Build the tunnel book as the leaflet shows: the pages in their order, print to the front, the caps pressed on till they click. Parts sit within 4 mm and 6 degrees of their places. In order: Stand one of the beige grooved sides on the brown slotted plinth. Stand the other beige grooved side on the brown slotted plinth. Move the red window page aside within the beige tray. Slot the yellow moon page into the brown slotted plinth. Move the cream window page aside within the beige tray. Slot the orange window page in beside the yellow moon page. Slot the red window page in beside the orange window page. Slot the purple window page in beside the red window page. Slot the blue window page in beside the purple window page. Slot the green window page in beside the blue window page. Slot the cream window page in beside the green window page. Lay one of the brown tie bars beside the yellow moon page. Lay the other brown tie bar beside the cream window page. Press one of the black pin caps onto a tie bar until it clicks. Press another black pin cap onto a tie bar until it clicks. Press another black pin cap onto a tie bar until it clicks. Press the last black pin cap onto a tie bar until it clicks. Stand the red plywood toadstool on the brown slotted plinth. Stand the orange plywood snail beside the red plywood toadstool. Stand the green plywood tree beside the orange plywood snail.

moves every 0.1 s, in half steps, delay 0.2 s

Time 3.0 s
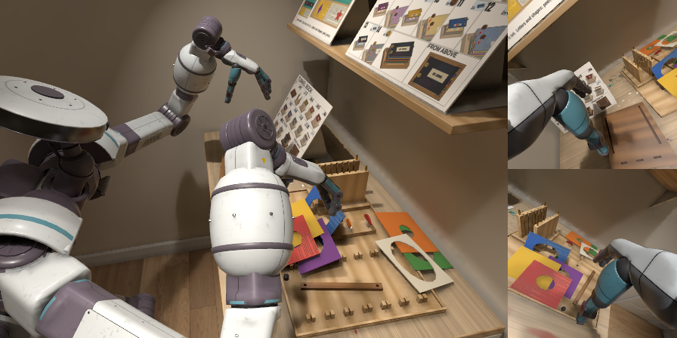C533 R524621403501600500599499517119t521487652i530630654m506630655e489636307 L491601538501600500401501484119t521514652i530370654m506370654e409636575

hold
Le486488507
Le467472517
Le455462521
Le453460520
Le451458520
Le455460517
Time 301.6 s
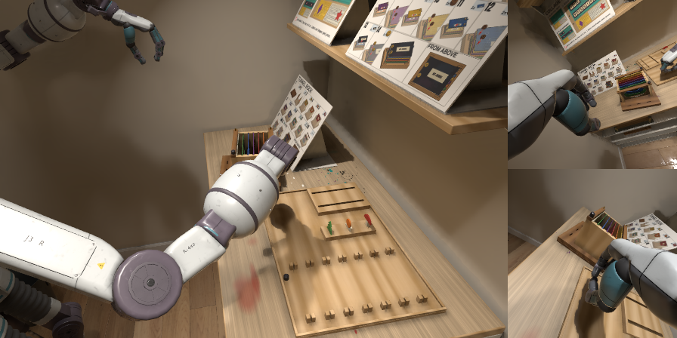C533 R503652473500600507491493599002t524541632i527572635m509554580e449617351 L406565552511599505407512467029t521467653i530417655m506417655e271557566

R469438595502516501500t501504499i501496499m500501499
R466458607501516498500i501495498
R464476613501518498500i501496498
R463486616501518498500t501505498i501495497
R463490616501518498500t501507497i501494497
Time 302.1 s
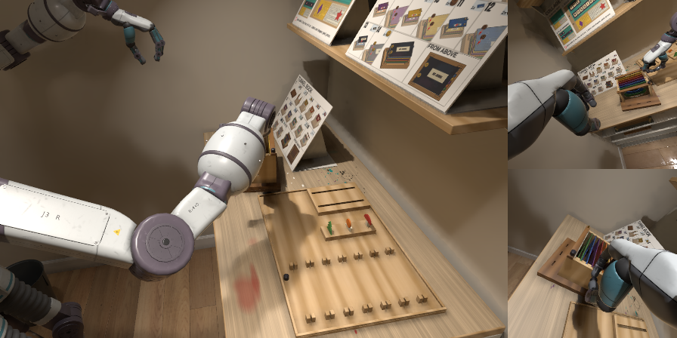C533 R494638500500600507506493600002t525541633i527571635m509556578e451612371 L406565552511599505407512467029t521467653i530417655m506417655e271557566

R461492616501520498500t501508497i501493497
R461492614501520498500t501509496i501492496
R461492616503518499500t501509496i501491495
R463492616503518497500e473474597
R466494609501518496500t502510496i502490495
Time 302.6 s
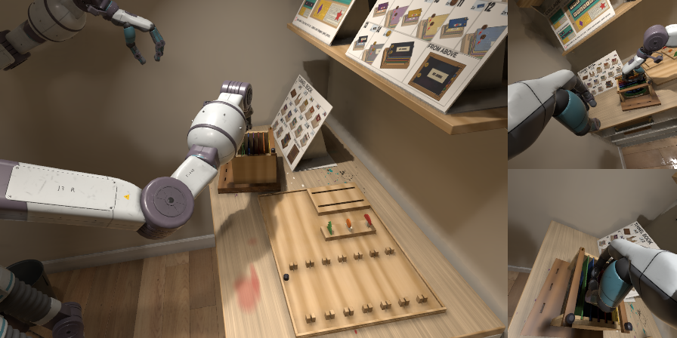C533 R484635532500600507524493597001t524542633i527571635m509556578e445608398 L406565552511599505407512467029t521467653i530417655m506417655e271557566

R468496597501516496500e474464582
R479512565501510498500e489468549
R492522531501506498500e504478517
R500522506e507492498
hold
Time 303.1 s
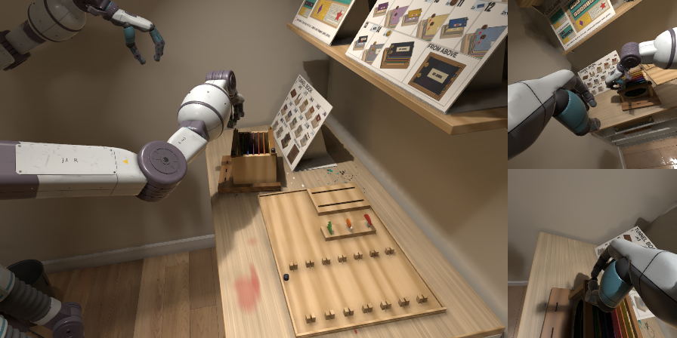C533 R477636554502600506535493593001t525542633i528571635m509556578e441599415 L405565552511599505407512467029t521467653i530417655m506417655e271557566

Rt501509497i501491496
Rt501506498i501494497
Rt501504499i501496498
hold
hold
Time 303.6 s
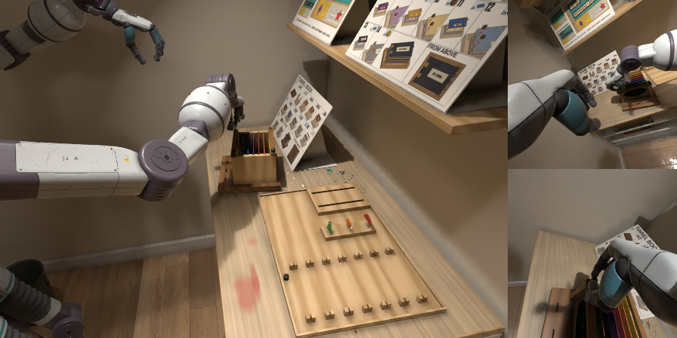C533 R477637553502600507535493593002t524542633i527571635m509556578e441599415 L405565552511599505407512467029t521467653i530417655m506417655e271557566

Rt501505498
hold
hold
hold
R502504501498500499500
R506506502494502498500e503482508
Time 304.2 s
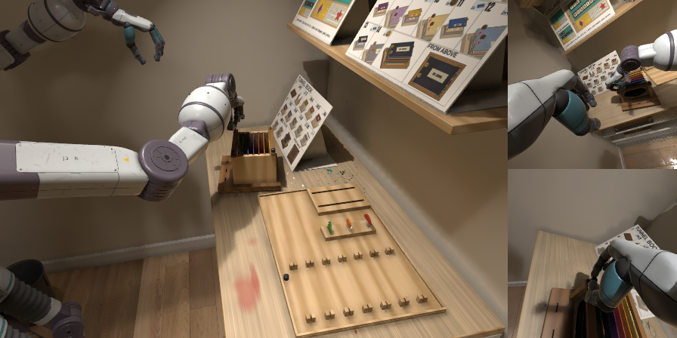C533 R477637553502600507535493593002t525542633i528571635m509556578e441599415 L406565552511599505407512467029t521467653i530417655m506417655e271557566

R506506502e507476505
Ri500495498e509482499
R501506498
R499512497e503498497
R500512500e503496497
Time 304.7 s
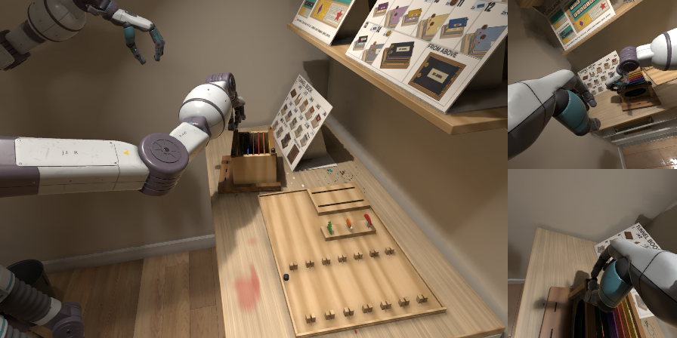C533 R478638554504600504536495593002t525541633i527571635m509556578e442595415 L406565552511599505407512467029t521467653i530417655m506417655e271557566

R500510500e503496499
R500512500e501500498
R500510500e501498498
R500514500
R500516500t501506498i501494497
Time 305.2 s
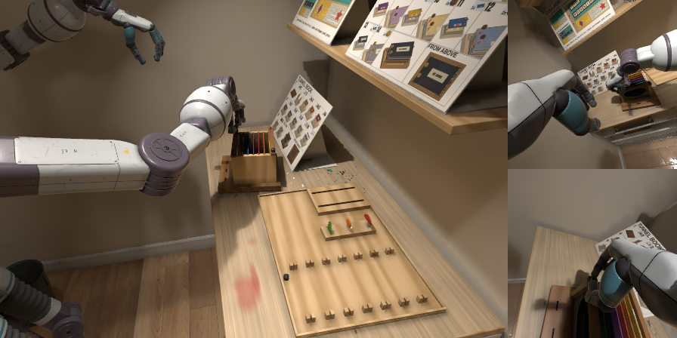C533 R478641554504600505536494593002t525542633i527571635m509556578e443594415 L406565552511599505407512467029t521467653i530417655m506417655e271557566

R500520500t501507498i501493497e503502499
R503520499t501509497i501492496e503500497
R502502501i502490496e497504501
hold
hold
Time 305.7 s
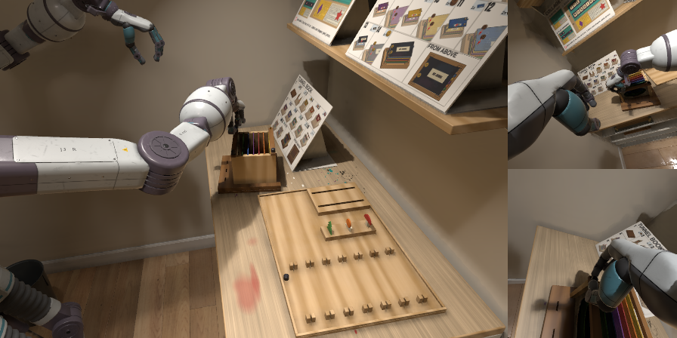C533 R478642553504600505536494593001t525542632i527571634m509556578e443594415 L405565552511599505407512467029t521467653i530417655m506417655e271557566

Rt502509497
hold
L500500500
hold
Rt501505498i501495497
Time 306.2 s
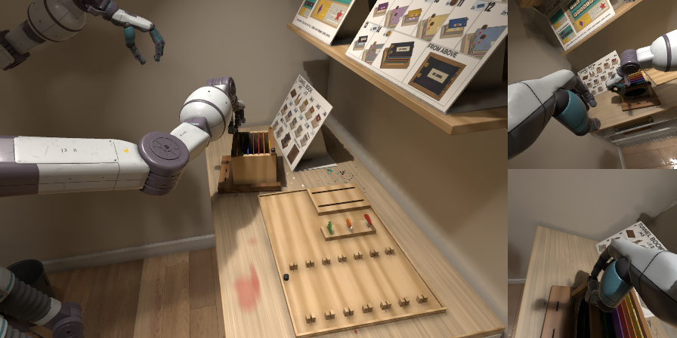C533 R478641554503600505536494593001t525542633i528571635m509556578e443594415 L405565552511599505407512467029t521467653i530417655m506417655e271557566

R501504498t499500500i500499500
Rt500499500i500501500
Rt500499500
Rt500499500i500501500
Rt500499500i500501500
Rt500495500i499506500m500500501
Rt500493500i498509500m500499506
Rt500492501i498509500m500500507
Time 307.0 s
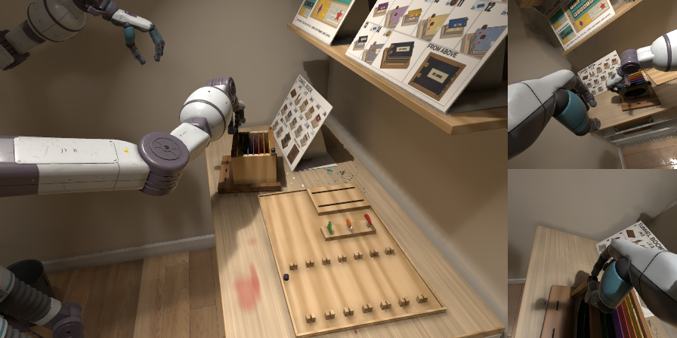C533 R478641553503600505536495593005t525540632i527574635m509556579e443594415 L405565552511599505407512467029t521467653i530417655m506417655e271557565

Ri499503500m500500507
R500490500t499495502m500500507
R501470498t499496502i500498500m500499506
R508458475500496500500t500502501i500500501m500499506
R518464434500492500500t500502500i500499500m500499503
